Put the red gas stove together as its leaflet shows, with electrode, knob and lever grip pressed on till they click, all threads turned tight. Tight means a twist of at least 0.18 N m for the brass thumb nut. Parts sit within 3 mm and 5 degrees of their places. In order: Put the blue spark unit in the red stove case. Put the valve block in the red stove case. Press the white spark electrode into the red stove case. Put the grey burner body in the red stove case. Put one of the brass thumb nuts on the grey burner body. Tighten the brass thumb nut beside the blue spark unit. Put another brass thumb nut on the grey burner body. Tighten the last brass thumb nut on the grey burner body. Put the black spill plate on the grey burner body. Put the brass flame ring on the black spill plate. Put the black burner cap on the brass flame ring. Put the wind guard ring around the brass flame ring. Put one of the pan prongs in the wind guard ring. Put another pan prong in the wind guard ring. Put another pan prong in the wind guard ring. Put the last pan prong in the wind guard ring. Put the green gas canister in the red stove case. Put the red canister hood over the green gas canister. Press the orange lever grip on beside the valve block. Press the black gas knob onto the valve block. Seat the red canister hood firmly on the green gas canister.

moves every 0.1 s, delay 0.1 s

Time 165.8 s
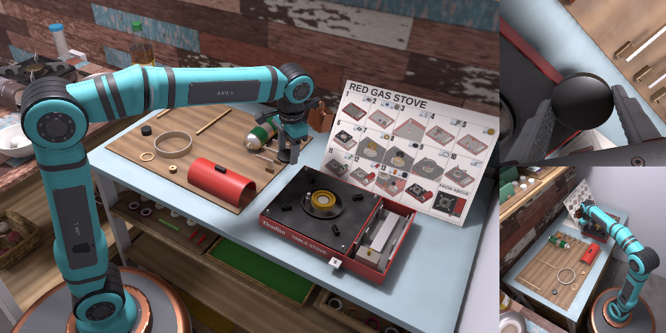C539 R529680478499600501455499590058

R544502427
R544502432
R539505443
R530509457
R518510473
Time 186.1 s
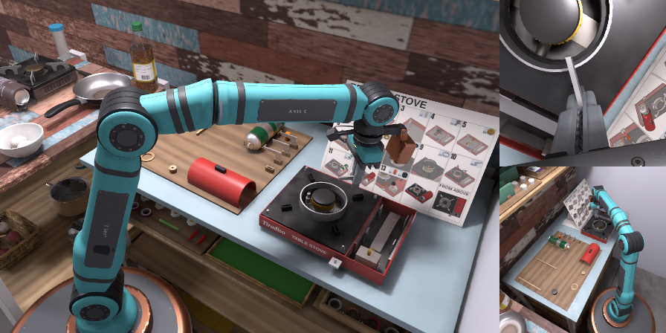C539 R572680453496600499483500599003

R503503497
R500500499499499500500
hold
hold
R499499500500500500500
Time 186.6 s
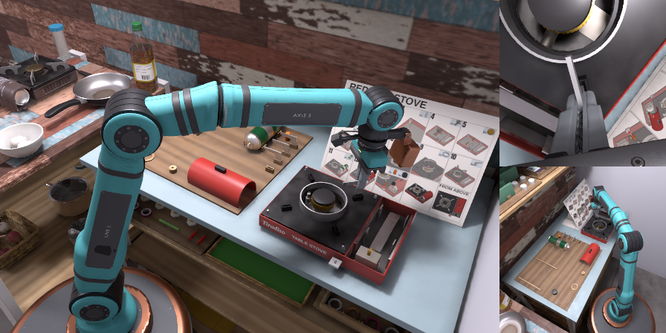C539 R574681451496600498480501598003

R499501500
R499505500
R498509500
R498511500
R498512500
R499511500
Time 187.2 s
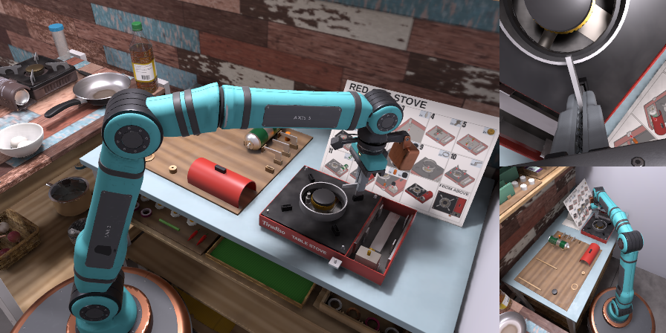C539 R574684451496600498480501598003

R499509500
R499505500
hold
hold
R498500500500499500510
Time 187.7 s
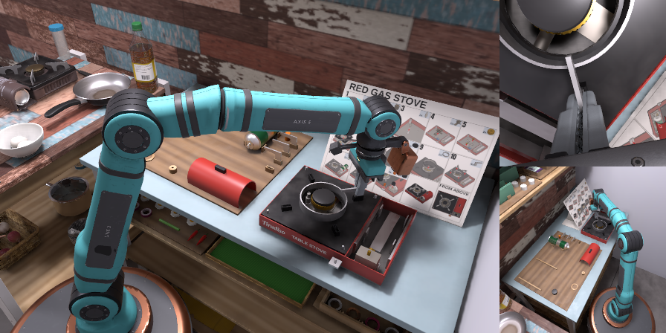C539 R574687452497600498480501598003

R499500500500499500508
hold
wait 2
R498498500
R498496500
R498488500
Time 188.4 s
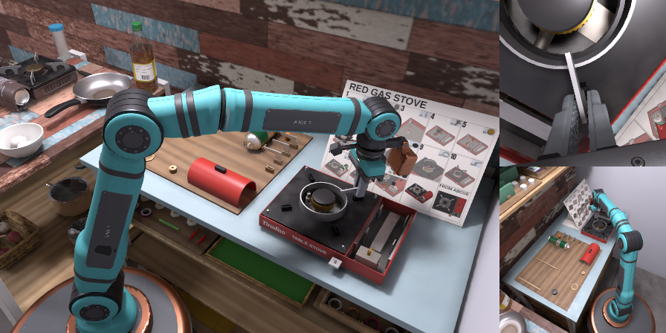C539 R574688452496600498480501598011

R498477501500501500500
R493463505500503500500
R486456513500506499500
R471466529500512499500
R456484545500519499500
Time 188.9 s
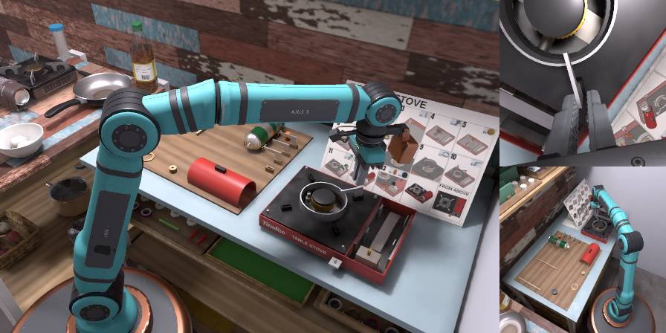C539 R571677454497600499483501599011

R446501556500523499500
R441511561500526499507
R440514562500526498500
R440516563500527498500
R439516563501527499500
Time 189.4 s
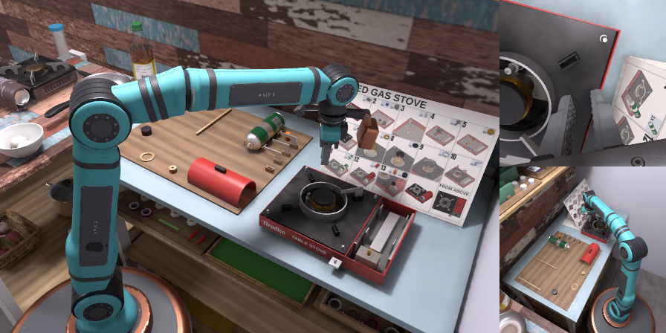C539 R550678476498600499516502599018

R440517563501526499500
R442516560501525499500
R447516555501523499500
R458517543501518499500
R471517529501513500500
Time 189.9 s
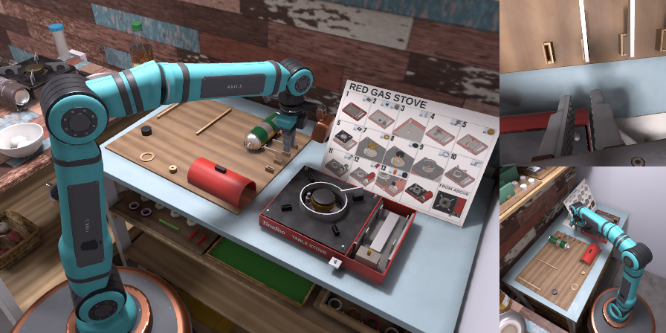C539 R528685500500600499549500587018

R484513516
hold
hold
hold
hold
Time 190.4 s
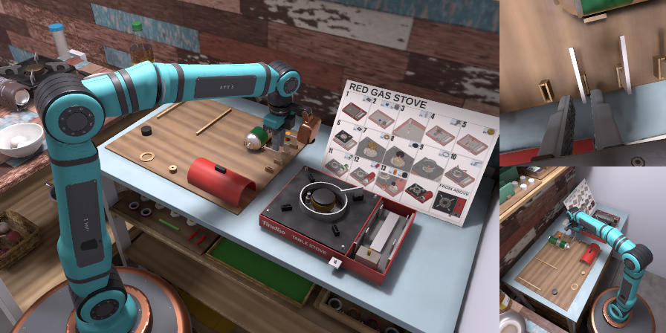C539 R522690505500600500556500583018

R499508500
R498516500
R498524500
R498524500
R499518499
hold
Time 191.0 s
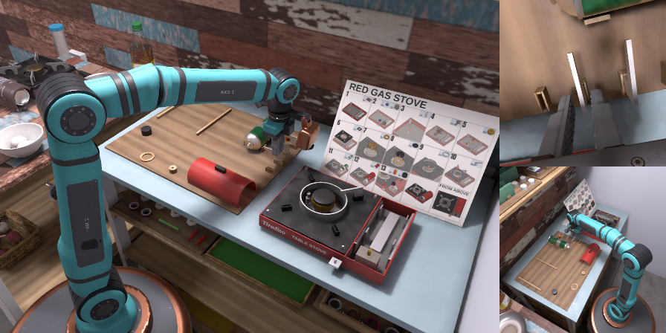C539 R522696505500600500556500583018

hold
R499500500
hold
hold
hold
R499499500500500500482
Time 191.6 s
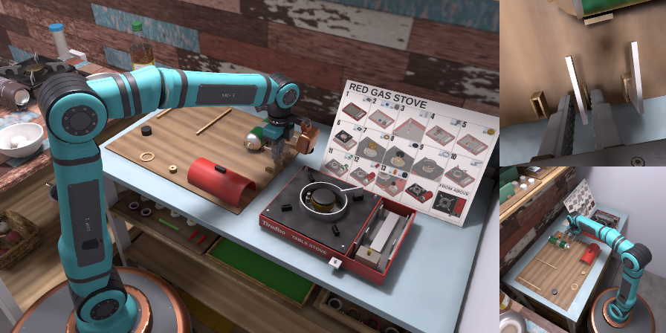C539 R522699505500600500556500583018

hold
hold
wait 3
R499497499
R499489499
R498478498500499499500
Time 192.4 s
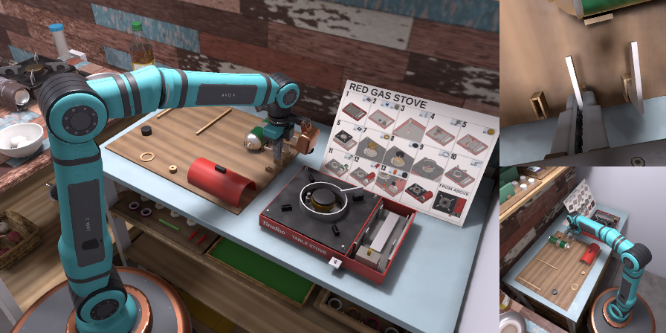C539 R522699505500600500556500583003

R493469490500492499500
R487466479500482500500
R480471466499470500500
R477480457499461500500
R480487455499456500500
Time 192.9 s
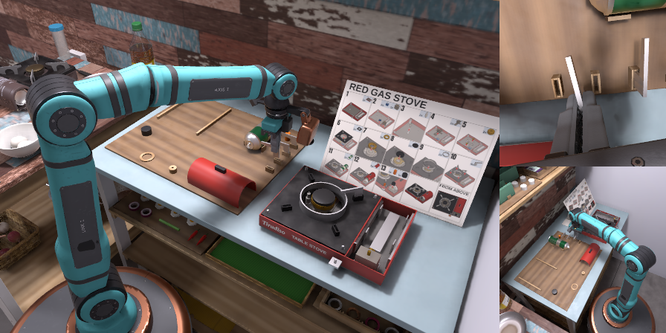C539 R519689500500600500542500591003

R487491457499454500500
R498492463499453500500
R506492469499452500500
R511492473498452500500
R514492474498452501500
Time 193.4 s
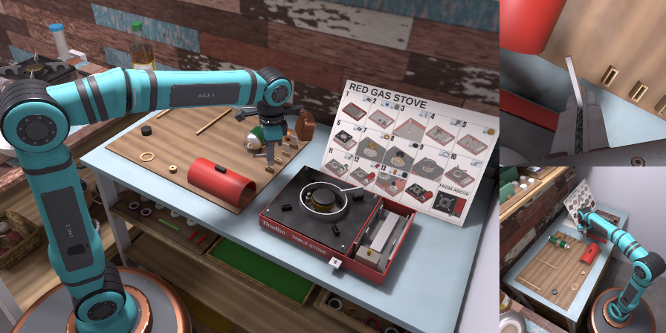C539 R516685484500600499480501598003

R515492474498452501500
R515492475499452501500
R516491476499452501500
R518491477499452501500
R526491482499452501500
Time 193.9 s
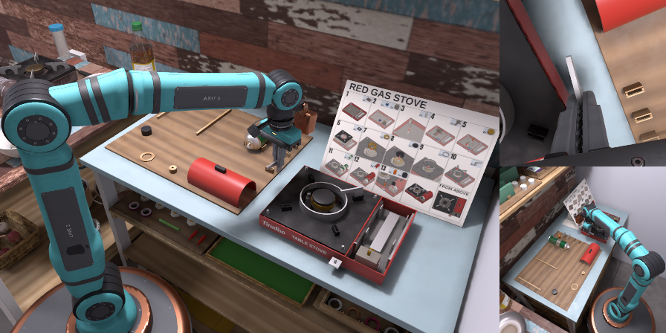C539 R522682474500600498424502565003

R534492487499452501500
R544492494499453501500
R549494500498455501500
R544499502499463501500
R533505502499473500500
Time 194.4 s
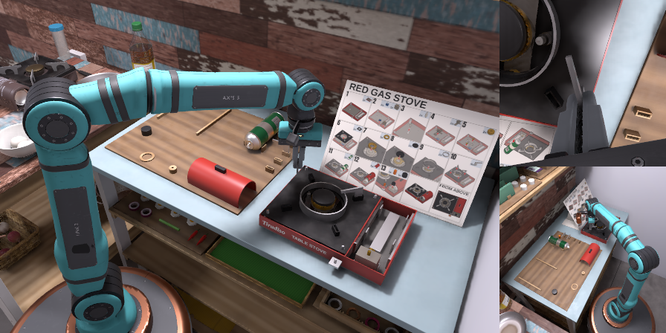C539 R534680470501600497401501511003

R519506501500484500500
hold
hold
hold
hold
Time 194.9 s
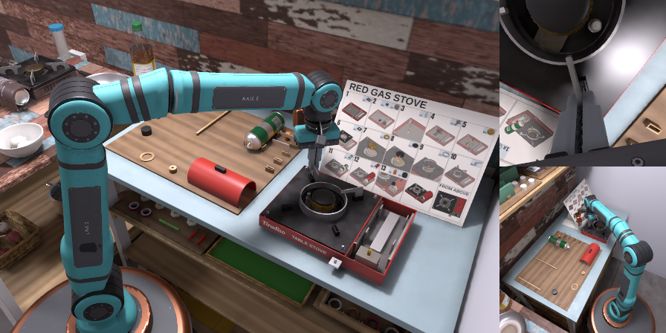C539 R545681470501600496402500481003

R499503500
R499508500
R499511500
R499512500
R498511501
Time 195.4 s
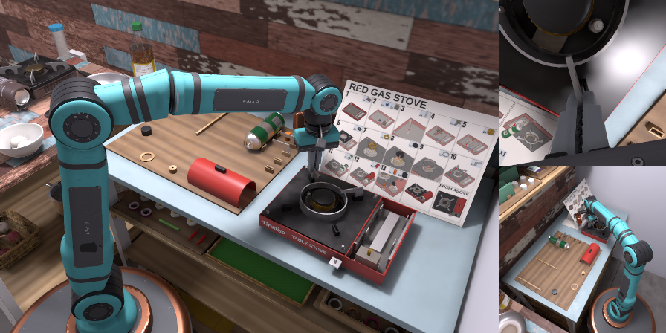C539 R545684470501600496402500481003

R498511500
R498508500500499500500
hold
R499500500
hold
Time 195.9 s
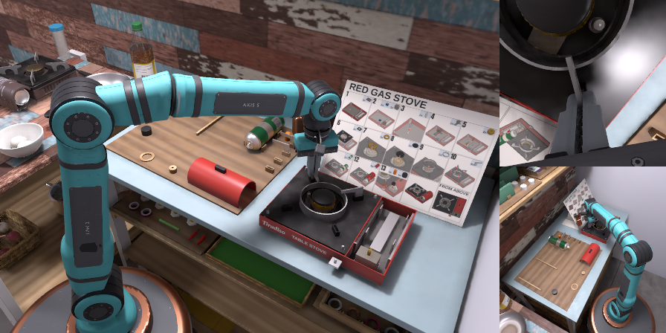C539 R545687470501600497402500480003

hold
R499500500500500500510
R499500500500500500508
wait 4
R499493500
R499483500
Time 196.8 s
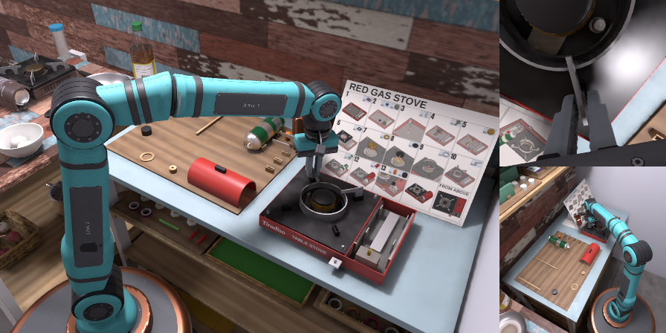C539 R545688470501600496402500480011

R496474506500497500500
R492469517501492500500
R486476535501484500500
R480491554501474501500
R475505569501467501500
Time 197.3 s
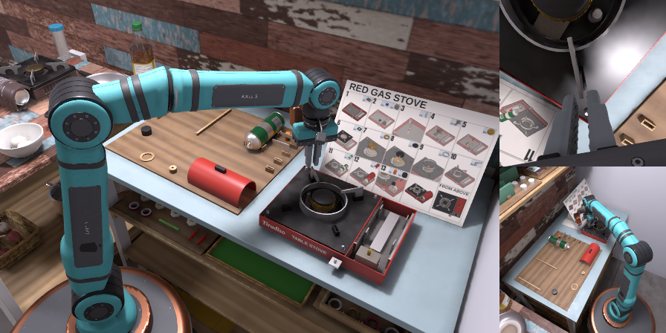C539 R544680475501600497404500473011

R473513577501462501500
R472516578502462501507
R473517574502463501500
R477518563502469501500
R483519546501477501500
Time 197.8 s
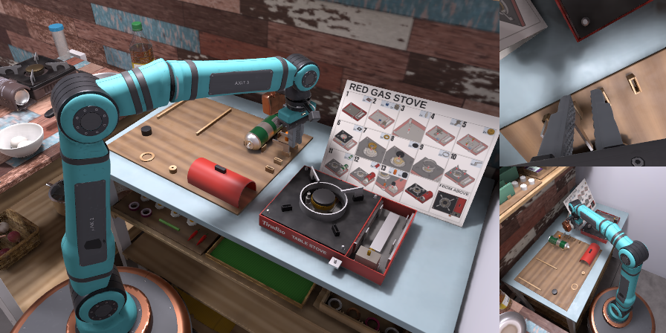C539 R534684503501600499428500431018

R489516528501486501500
R494510514
hold
hold
hold
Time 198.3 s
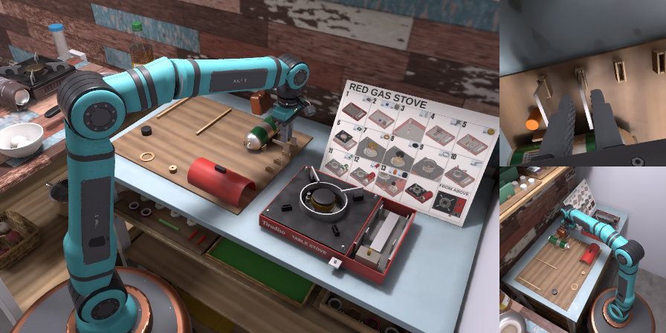C539 R529690516500600500444500417018

hold
R499508500
R498516500
R498524500
R499524500
R499518499
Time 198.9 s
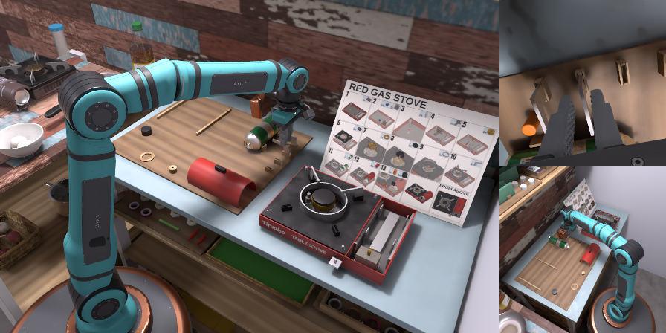C539 R529694516500600500444500417018

hold
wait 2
R499499500
hold
R499499500500500500482
hold
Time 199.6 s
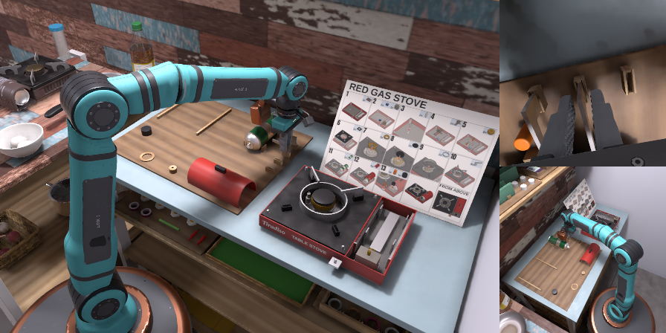C539 R529699516500600500444500417018

hold
hold
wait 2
R499497500
R499488500
R499476499
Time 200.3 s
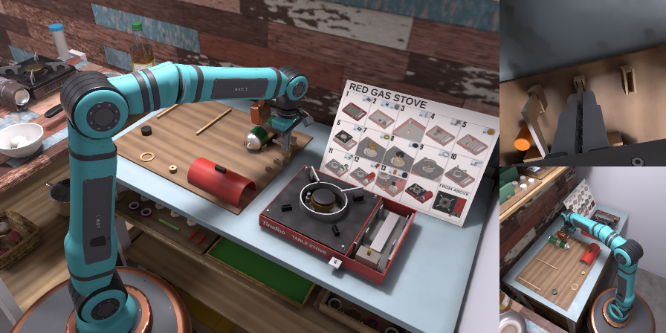C539 R529699516500600500444500417003

R499458498
R499443493500501499500
R499435480500505499500
R500436463500509500500
R499455443501513500500
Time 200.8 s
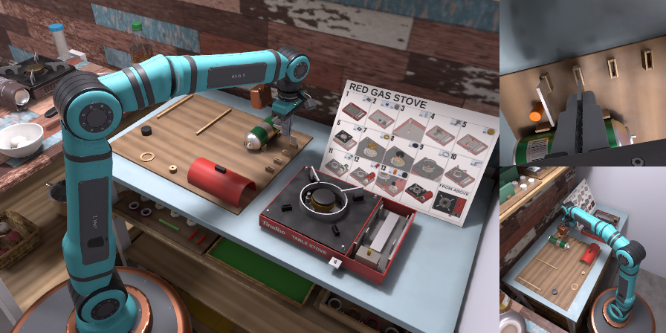C539 R529680513500600500442500419003

R497477427501516500500
R493495417500518500500
R490502413500519500500
R487505412500519500500
R486505412500519500500
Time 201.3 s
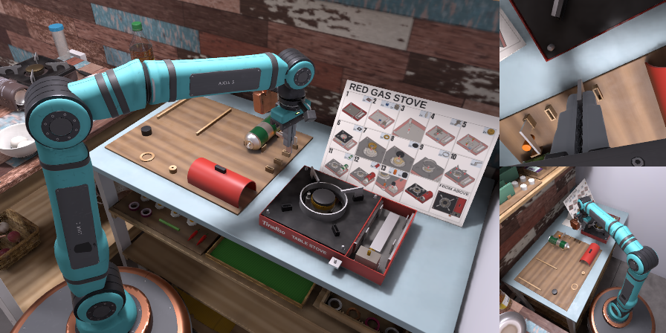C539 R528673483500600502425501434003

R486506411500519501500
R490506412500519501500
R500506413499520501500
R513506416499520500500
R533506425499519500500
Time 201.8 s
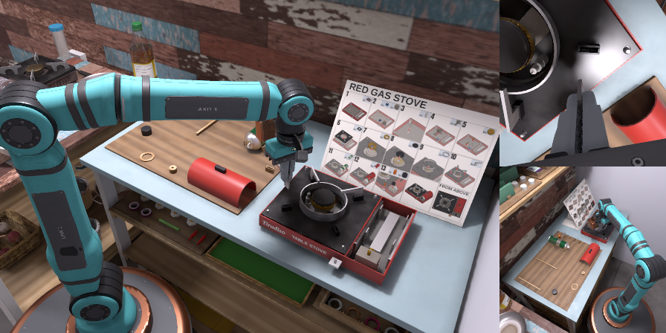C539 R525676448499600503410501456003

R551506437500517500500
R564505451500514500500
R568506463500512500500
R557509474499509500500
R541512483499506500500
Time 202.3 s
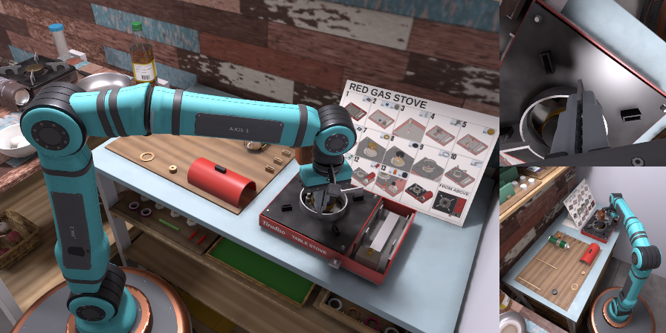C539 R546678426499600503403500476003

R523510491
hold
hold
hold
hold
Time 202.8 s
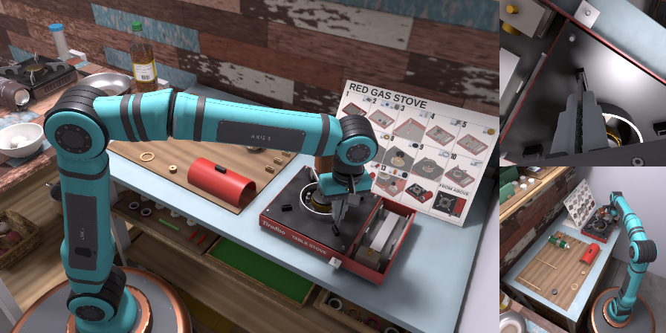C539 R555681423499600503402500480003

R499503500500501500500
R499507500
R498510500501501500500
R498511500
R498511500
R499511500
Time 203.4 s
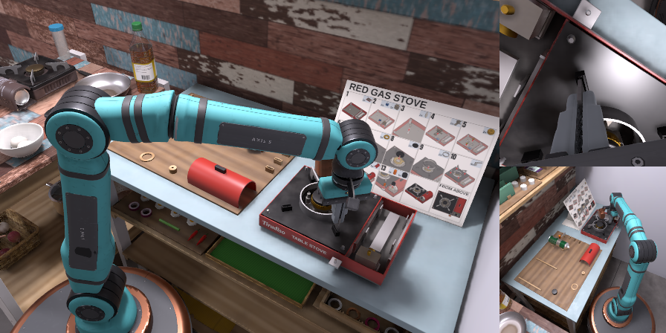C539 R555684423499600503402500481003

hold
hold
R499500500
hold
hold
R499499500500500499510
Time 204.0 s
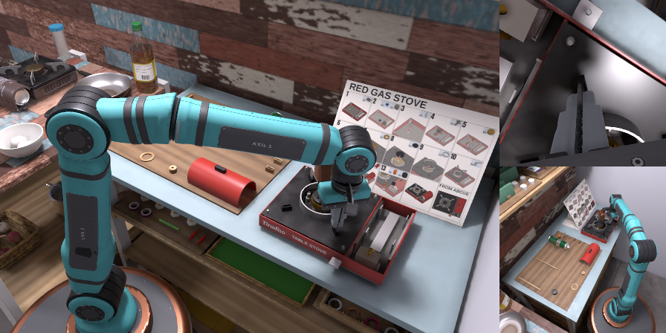C539 R555688423499600503402500481003

R499499500500500499508
hold
hold
hold
hold
R498493500
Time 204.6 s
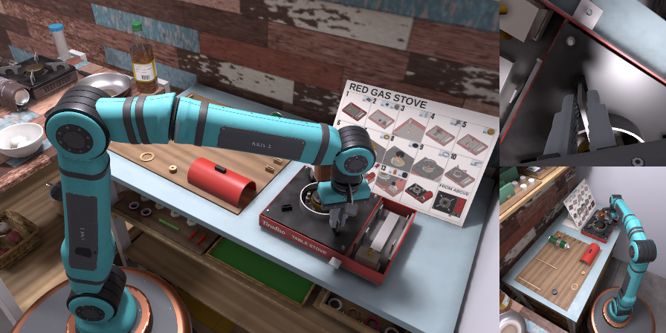C539 R555688423500600503402500481011

R498484500
R498470502
R498457505500499500500
R495454519500496500500
R490462540499491500500
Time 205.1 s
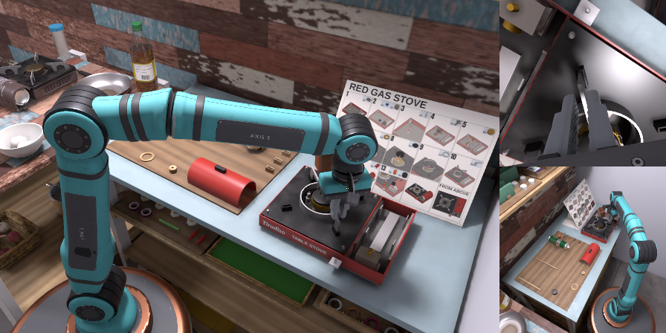C539 R555678424500600503402500480011

R486477561499487500500
R483493574499484499500
R482504579500483499507
R482510580500483499500
R482513581500483500500
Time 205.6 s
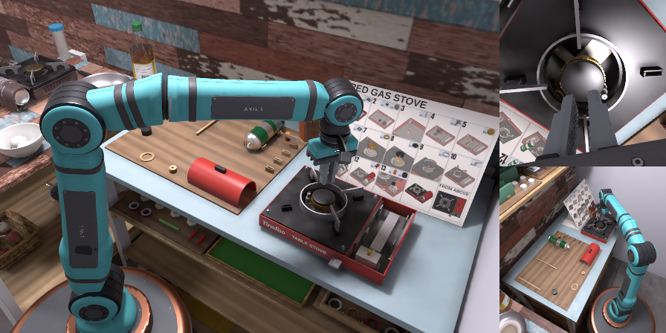C539 R549673449500600502407501463018

R482514582500483500500
R482514582500482500500
R481514582500482500500
R481514582500482500500
R481514582500483499500
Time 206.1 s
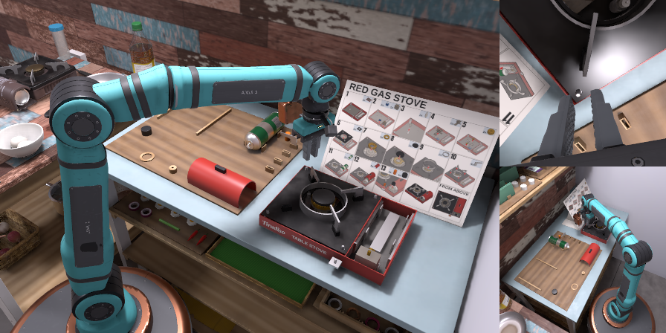C539 R542678481500600501419500442018

R482514582500483499500
R482514582500483500500
R482514580500483500500
R483514576500484500500
R486514564501486500500
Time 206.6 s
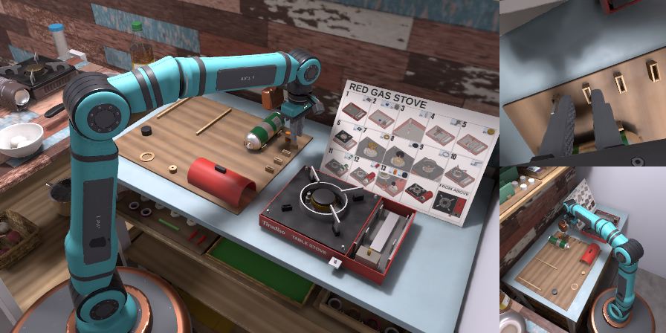C539 R536684513500600500435500424018

R489516547501490500500
R493514529501494500500
R496509514
hold
hold
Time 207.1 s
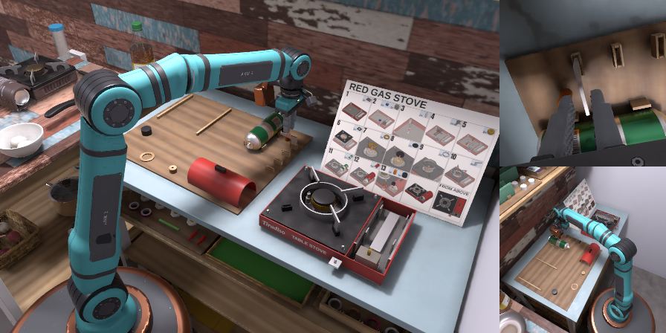C539 R532689529500600500443500418018

hold
hold
R500507499
R500515499500499500500
R500521499
R499522499
